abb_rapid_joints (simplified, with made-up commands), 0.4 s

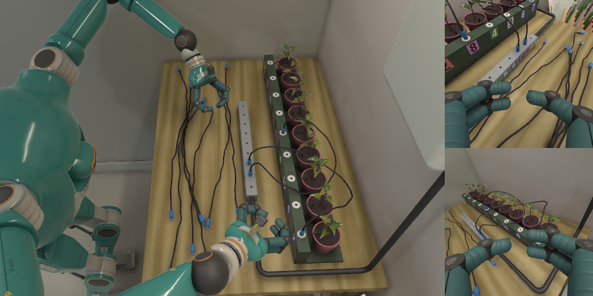R joints 121 95 -99 98 -31 27 -132, 638 -260 256, 62 65 -45, 67 -73 -13, 18, tips 0 -18 129, 12 17 130, -12 17 131. L joints 123 93 -109 113 137 -28 47, 541 198 141, 36 -66 -66, -85 -52 6, 19, tips 0 18 130, 12 -17 130, -12 -17 130. Torso joints 399. Base. Camera 504 -645 1009, 4 62 -78, 100 -7 -1
T_ROB_R: MoveAbsJ [121.5,95.0,-98.6,98.1,-30.5,26.6,-131.8], v10, fine, tool0;
T_ROB_R: g_MoveTo 18.2;
T_ROB_R: Set_thumb [0.0,-18.1,129.4];
T_ROB_R: Set_index [11.5,17.3,130.4];
T_ROB_R: Set_middle [-11.5,17.2,130.5];
T_ROB_L: MoveAbsJ [123.5,93.1,-109.2,112.5,136.7,-27.7,47.0], v10, fine, tool0;
T_ROB_L: g_MoveTo 18.5;
T_ROB_L: Set_thumb [0.0,18.2,129.6];
T_ROB_L: Set_index [11.5,-17.4,130.4];
T_ROB_L: Set_middle [-11.5,-17.4,130.2];
Set_torso [399.4];
Set_base [0.0,0.0,0.0];

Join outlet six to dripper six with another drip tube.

T_ROB_R: MoveAbsJ [126.4,98.0,-101.8,100.5,-45.0,52.2,-121.8], v300, fine, tool0;
T_ROB_R: g_MoveTo 18.5;
T_ROB_R: Set_thumb [0.0,-18.0,129.4];
T_ROB_R: Set_index [11.5,17.8,130.8];
T_ROB_R: Set_middle [-11.5,18.1,130.4];
T_ROB_L: MoveAbsJ [128.2,98.3,-109.7,105.9,129.9,-50.8,54.7], v300, fine, tool0;
T_ROB_L: g_MoveTo 18.6;
T_ROB_L: Set_thumb [0.0,18.1,129.6];
T_ROB_L: Set_index [11.5,-17.4,130.2];
T_ROB_L: Set_middle [-11.5,-17.5,130.2];
Set_base [0.1,-0.1,0.0];
